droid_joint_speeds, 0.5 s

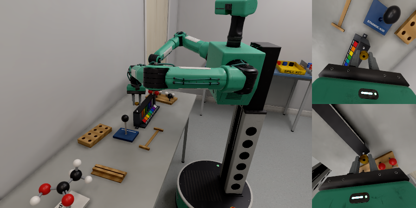R joints 105 60 -117 120 -92 70 -162, 501 -283 169, 6 5 -100, 67 -74 0, 27. L joints 95 16 -105 90 95 -77 163, 587 -2 169, 0 0 -100, 100 0 0, 26. Torso joints 671. Base. Camera 447 1095 722, 2 -89 -45, -100 -3 2

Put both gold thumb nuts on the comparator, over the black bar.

[-0.13, -0.01, -0.03, -0.02, -0.11, -0.12, -0.08, 0.80, -0.06, -0.02, -0.08, -0.02, -0.07, 0.08, 0.09, 0.81, -0.010, 0.000, 0.000, 0.000]
